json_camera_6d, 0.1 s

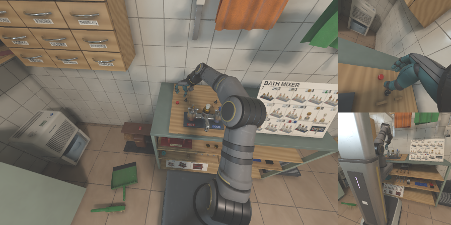R 74 -117 764, 0 65 76, -75 -50 43, 39, tips 12 14 105, 18 65 105, 3 66 105. Base. Camera 1405, 0 -63 -77
{"arm": {"position": [0.074, -0.117, 0.764], "rotation": [-0.658, 0.576, -0.486, -0.753, -0.499, 0.429], "gripper": 0.039, "thumb": [0.012, 0.014, 0.105], "index": [0.018, 0.065, 0.105], "middle": [0.003, 0.066, 0.105]}, "base": [0.000, 0.000, 0.000]}

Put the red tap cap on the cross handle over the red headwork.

{"arm": {"position": [0.062, -0.106, 0.817], "rotation": [-0.624, 0.602, -0.498, -0.781, -0.484, 0.394], "gripper": 0.036, "thumb": [0.013, 0.017, 0.105], "index": [0.018, 0.062, 0.105], "middle": [0.003, 0.065, 0.105]}, "base": [0.000, 0.000, 0.000]}
